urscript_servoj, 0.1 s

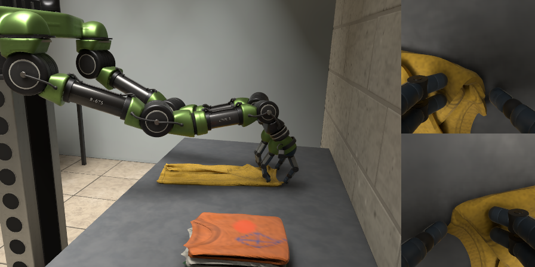R joints -14 63 36 -8 -64 -160, 814 -45 828, -7 6 -100, -100 5 7, 42, tips 0 -30 146, 12 29 147, -12 29 147. L joints -13 57 49 -12 -71 -155, 798 75 828, -6 -6 -100, 98 19 -7, 42, tips 0 30 145, 12 -29 147, -12 -29 147. Torso joints 439. Base. Camera 677 -1136 1268, -11 96 -26, 99 12 1
servoj([-0.2422, 1.0941, 0.6345, -0.1461, -1.1134, -2.8012]) # right
rq_move(170) # right
set_thumb([0.000, -0.030, 0.146]) # right
set_index([0.012, 0.029, 0.147]) # right
set_middle([-0.012, 0.029, 0.147]) # right
servoj([-0.2184, 0.9874, 0.8480, -0.2167, -1.2398, -2.7041]) # left
rq_move(170) # left
set_thumb([0.000, 0.030, 0.145]) # left
set_index([0.012, -0.029, 0.147]) # left
set_middle([-0.012, -0.029, 0.147]) # left
set_torso([0.439])
set_base([0.000, 0.000, 0.0000])

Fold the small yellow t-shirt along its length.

servoj([-0.2426, 1.0916, 0.6065, -0.1499, -1.0819, -2.7955]) # right
set_thumb([0.000, -0.029, 0.146]) # right
set_middle([-0.012, 0.030, 0.146]) # right
servoj([-0.2189, 0.9776, 0.8345, -0.2187, -1.2161, -2.6978]) # left
set_thumb([0.000, 0.031, 0.145]) # left
set_base([0.000, 0.000, -0.0001])
